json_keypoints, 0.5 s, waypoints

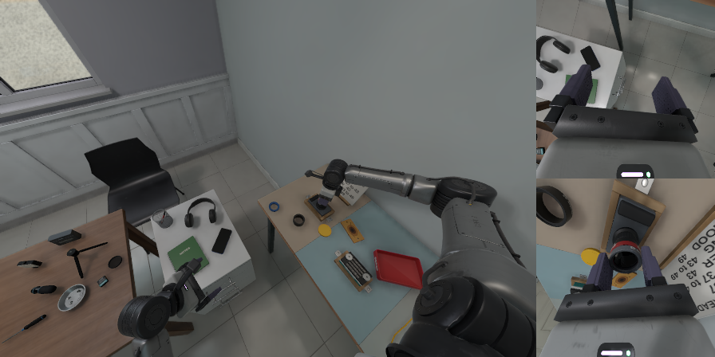R 380 -532 101, 0 0 -100, 37 -93 0, 46. L 426 17 163, 13 -68 -72, -98 0 -18, 94. Base. Camera 217 -51 770, 48 -42 -77, -66 -75 0
{"right": {"points": [379.4, -531.9, 221.1, 367.8, -501.3, 101.1, 392.0, -562.4, 101.1]}, "left": {"points": [411.2, 98.4, 249.3, 370.3, 16.9, 152.7, 482.5, 16.6, 172.7]}, "base": [0.0, 0.0, 0.000]}

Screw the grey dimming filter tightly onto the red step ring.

{"right": {"points": [379.8, -532.2, 221.1, 401.3, -508.6, 101.2, 358.4, -555.3, 101.0]}, "left": {"points": [411.0, 98.4, 249.5, 370.1, 16.9, 152.9, 482.3, 16.6, 172.9]}, "base": [0.1, 0.1, 0.000]}
